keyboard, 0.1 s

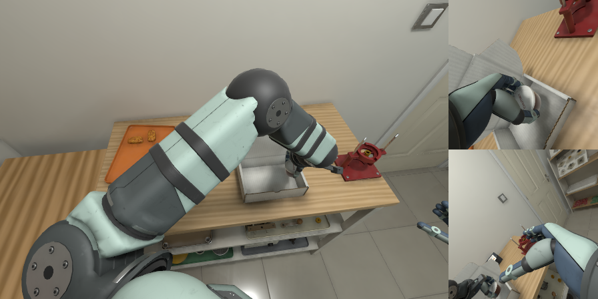R 421 416 158, -50 9 86, 86 16 48, 81, tips 13 -10 103, 18 89 104, 3 90 105, -11 90 102. L 232 592 387, -2 99 -11, -15 -11 -98, 44, tips 13 -12 104, 18 -68 105, 3 -69 105, -11 -64 102. Base. Head 32 52. Camera 701, 0 78 62, 100 0 0

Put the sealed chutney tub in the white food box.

L> a1 f1 x15
